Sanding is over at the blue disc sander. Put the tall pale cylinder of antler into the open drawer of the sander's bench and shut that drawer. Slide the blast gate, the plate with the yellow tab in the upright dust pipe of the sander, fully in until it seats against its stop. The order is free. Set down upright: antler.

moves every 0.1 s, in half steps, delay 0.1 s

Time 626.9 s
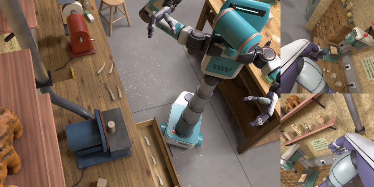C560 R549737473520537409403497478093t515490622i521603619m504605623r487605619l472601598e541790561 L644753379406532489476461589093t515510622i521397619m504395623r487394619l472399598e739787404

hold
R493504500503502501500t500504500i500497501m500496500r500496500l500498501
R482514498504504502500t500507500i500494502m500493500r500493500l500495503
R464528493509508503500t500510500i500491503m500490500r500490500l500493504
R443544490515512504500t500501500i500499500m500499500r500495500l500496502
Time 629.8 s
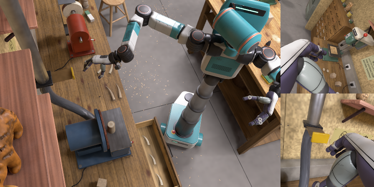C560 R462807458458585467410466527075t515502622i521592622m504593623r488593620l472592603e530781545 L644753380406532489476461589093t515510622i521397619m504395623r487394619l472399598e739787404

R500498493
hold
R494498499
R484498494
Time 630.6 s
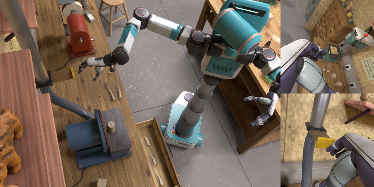C560 R455806453458585468410466527075t515502622i521592622m504593623r488593620l472592603e527781540 L644753379406532489476461589093t515510622i521397619m504395623r487394619l472399598e739787404

R446496480
R441498479
R430504474i502513499
R429506473i503517498m501505500
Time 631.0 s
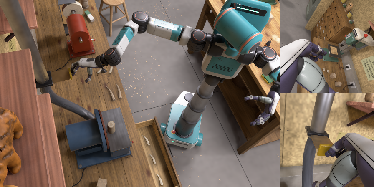C560 R444805450458585468410466528067t515502622i518580623m504589623r488593620l472592603e524782532 L645753380406532489476461589093t515510622i521397619m504395623r487394619l472399598e739787404

R440506478i503519497m501506500
R455506482i504521497m501506500
R462504487i505521496 L496500501
R465504487i505522495
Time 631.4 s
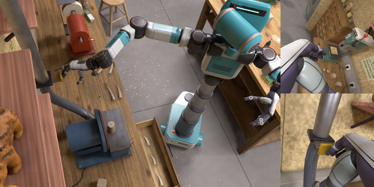C560 R434805446458585468410466528070t515502622i518583623m504592623r488593620l472592603e522784523 L645753380406532489476461589093t515510622i521397619m504395623r487394619l472399598e739787404

R472502490i506524495m501504500
Ri506525494
Ri507527493m501505500
Ri508529492
Ri508530491m501506499
R495504496500498500500i509531491
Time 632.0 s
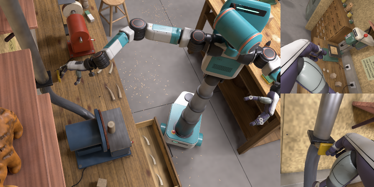C560 R432805445458585468410466529070t515502622i518583623m504591623r488593620l472592603e521784520 L645753380406532489476461589093t515510622i521397619m504395623r487394619l472399598e739787404

R507508500499500498500i509529493m500506500
R533516502496502498500i510524495
R563530501495508496500i508518496m499498501
R582548489493514493500m500496501
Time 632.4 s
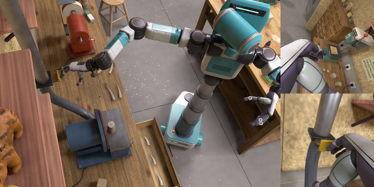C560 R436807445458585468411467530082t515502622i524601620m504597623r488593620l472592603e522784523 L644753379406532489476461589093t515510622i521397619m504395623r487394619l472399598e739787404

R586560474492516491500i495489504m500496500
R582568460492518491500i493485505
R577572456491520489500i494487504
R574572456491520489500
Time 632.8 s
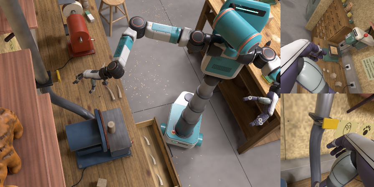C560 R453819440459585467413474543079t515502622i523599621m504593623r488593620l472592603e522785523 L644753379406532489476461589093t515510622i521397619m504395623r487394619l472399598e739787404

R575570457491518489500
R577570456491518489500e492516445
R577570456492520491500e495516438
R574568456492520491500
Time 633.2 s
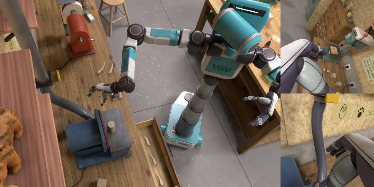C560 R470836430460586467419485557076t515502622i521593622m504593623r488593620l472592603e520788512 L644753380406532489476461589093t515510622i521397619m504395623r487394619l472399598e739787404

R574570456491518489500
R572568457491518489500
R569564459492518491500
R556552468494514492500
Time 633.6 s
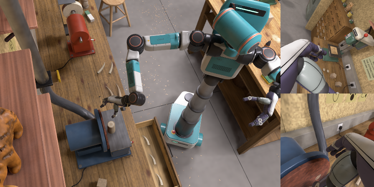C560 R486851421461586467428494569076t515502622i521593622m504593623r488593620l472592603e521794498 L644753379406533489476461589093t515510622i521397619m504395623r487394619l472399598e739787404

R537536480496510493500
R519518490
R508504497499502498500
hold
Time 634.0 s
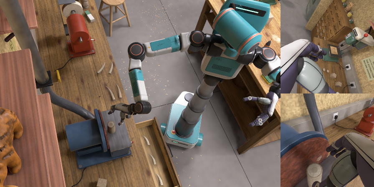C560 R495860415462587467434500575076t515502622i521593622m504593623r488593620l472592603e523799490 L644753379406532489476461589093t515510622i521397619m504395623r487394619l472399598e739787404

hold
R500502500t500499500r500501500
R496510498t500502500i500496501m500496500r500497500l501497501
R491522494t500503500i500495501m500495500r500496500l501496502
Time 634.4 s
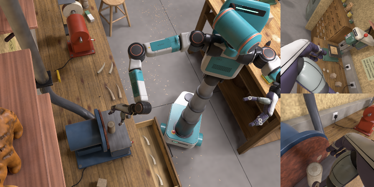C560 R495860415463587467434500575076t515502622i521592622m504592623r488594620l472592603e523799490 L644753379406532489476461589093t515510622i521397619m504395623r487394619l472399598e739787404

R485542488t500504500i500495501m500495500
R482558483t500504500i500495500m500495500r500496500l500497501
R482560483i500496500m500495500r500496500l500496501
R485554488t500503500i500497500m500495500r500496500
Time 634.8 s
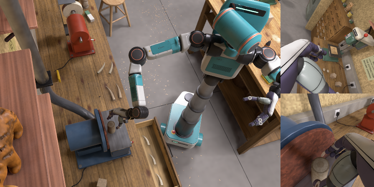C560 R492871412463587467434500575064t515506622i521585623m504586623r488588620l472587605e524802486 L644753379406532489476461589093t515510622i521397619m504395623r487394619l472399598e739787404

R491542494t500503500i500495500m500495500r500496500
R495526496t500504500m500495500r500496500
R497512499t500504500i500496500m500495500r500496500l500501500
Rt500504500i500496500m500495500r500496500
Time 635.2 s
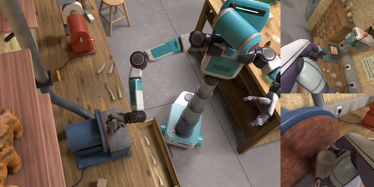C560 R490879410463587467434500575054t515511622i521580623m504579623r488583620l473585605e526807482 L644753379406532489476461589093t515510622i521397619m504395623r487394619l472399598e739787404

Rt500504500i500495500m500495500r500495500l500499500
Rt500504500i500495500m500501500r500495500l500497501
Rt500504500i500494500m500502500r500495500
Rt500504500i500499500r500494500l500499500
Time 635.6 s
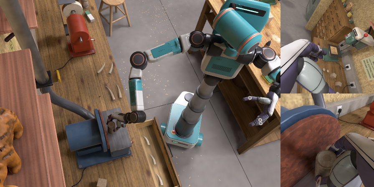C560 R490879411463587467434500575046t515515622i521575623m504577623r488577620l472584606e526807482 L644753379406532489476461589093t515510622i521397619m504395623r487394619l472399598e739787404

Rr500494500l500497501
Rt500508498i500493499m500496499r500495500l500494501
Rt502526492i500482497m500491498l500491502
Rt504541482i499473493m500487496l500491501
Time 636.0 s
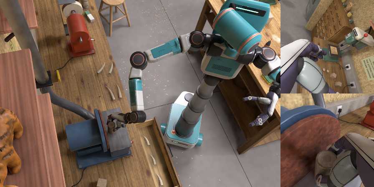C560 R490879410463587467434500575042t515518622i521574623m504576623r488570620l472579607e526807482 L644753379406532489476461589093t515510622i521397619m504395623r487394619l472399598e739787404

Rt505544480i499471492m500487497
Rt506544479i499468491m500485496r500499500l500496500
Rr500497500l500496500
hold
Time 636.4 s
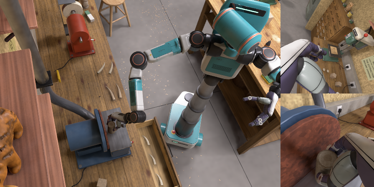C560 R490879410463587467434500575038t515521622i521573623m504574622r488569620l472570608e526807482 L644753379406532489476461589093t515510622i521397619m504395623r487394619l472399598e739787404

R503492501
R507484503
R516476506
R527472508
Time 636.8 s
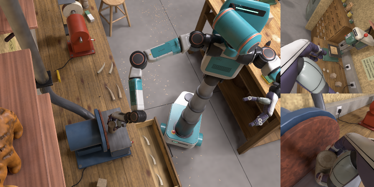C560 R491877411463587467434500575038t516520622i520573623m503574622r488567620l472568608e526806482 L644753379406533489476461589093t515510622i521397619m504395623r487394619l472399598e739787404

R525474509
R517482508e495486503
R509492503
R503496501
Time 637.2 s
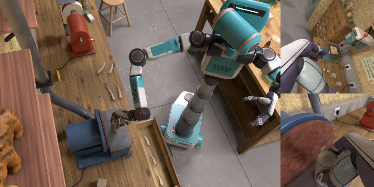C560 R495873412463587467434500575038t516520622i520573623m503574622r488567620l472568608e525804484 L644753379406532489476461589093t515510622i521397619m504395623r487394619l472399598e739787404

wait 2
Rt505545478
hold
R508498502500498500500
R524498503500496500500
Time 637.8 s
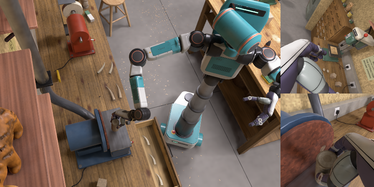C560 R495873412463587467434500575038t515520622i520573623m503574622r488567620l472568608e525803484 L644753379406532489476461589093t515510622i521397619m504395623r487394619l472399598e739787404

R549496506500492500500
R578494506500486500500
R599498504501484502500
R608506503500482500500
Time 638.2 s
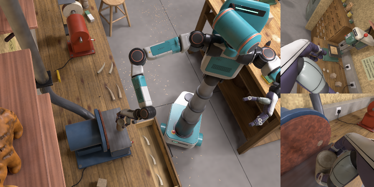C560 R506873413465587465429500571038t515520622i520573623m503574622r488567620l472568608e524804485 L644753379406533489476461589093t515510622i521397619m504395623r487394619l472399598e739787404

R606524501500484500500
R598544495500488500500
R589562489500490500500
R577574485500494500500
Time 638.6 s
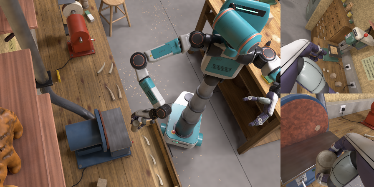C560 R529878413469587461421500562038t515520622i520573623m503574622r488567620l472568608e527809480 L644753379406532489476461589093t515510622i521397619m504395623r487394619l472399598e739787404

R571582484499496498500e540536440
R568586484499494498500e545524430
R558586483e548534439
R548594485502498499500e554552455
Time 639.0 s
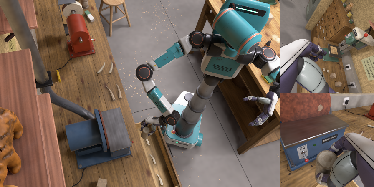C560 R545897409471586459419500558038t515520622i520573623m503574622r488567620l472568608e536818467 L644753379406533489476461589093t515510622i521397619m504395623r487394619l472399598e739787404

R533600488502498499500t505545478i500468490r500493498
R518604491
R506606491
R499606491i496470491m501485496r500496499
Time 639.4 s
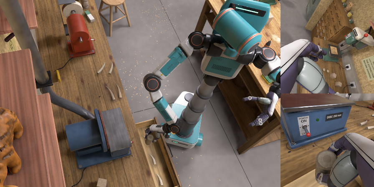C560 R553919406472587459418500557038t514520622i524571623m504574622r487566619l472568608e549830460 L644753379406533489476461589093t515510622i521397619m504395623r487394619l472399598e739787404

R498604494e572552481
R498600497e580548480
R498584497t507546477i500469490r501498499e580546487
R498568501e574540492
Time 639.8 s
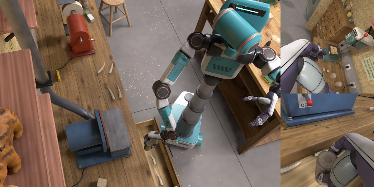C560 R553943404472587459418500557038t514519622i520572623m504574623r487565619l472568608e565842456 L644753379406533489476461589093t515510622i521397619m504395623r487394619l472399598e739787404

R498548501e565530493
R498530501r500495499e549522498
R498514501e528514503
R499506503e510506501
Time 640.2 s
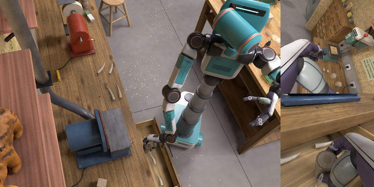C560 R552955404472587459418500557038t513519622i526570623m506574623r488565619l472568608e580849455 L644753379406533489476461589093t515510622i521397619m504395623r487394619l472399598e739787404

Rt508546477r500499500e504504499
hold
Ri494470490r501501500
Rt503526492i495484496m499493498
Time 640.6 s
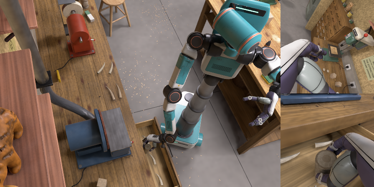C560 R552956404472587459418500557038t516519622i526571623m506574623r487564619l472568608e581850455 L644753379406532489476461589093t515510622i521397619m504395623r487394619l472399598e739787404

Rt499500500i500499500m501500500r500499500
Rt499499500i502499500m500501500r499500500l500501500
Ri502499500r499501500
Rt499500500i501499500m500501500l500502500
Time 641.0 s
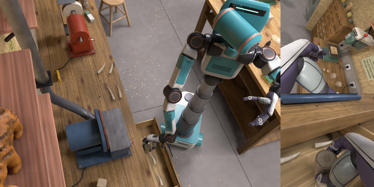C560 R552956404472587459418500557042t516517622i526573623m506575623r487564619l472568608e581850455 L644753379406532489476461589093t515510622i521397619m504395623r487394619l472399598e739787404

Rt499500500i500500499m500501500r500502500l500502500
Rt499496500i500504500m500505500r500505500l500505500
Rt499494499i497508500m499508500r500513500l501509499
Rt499494500i495512500m499510500r501514501l500513498
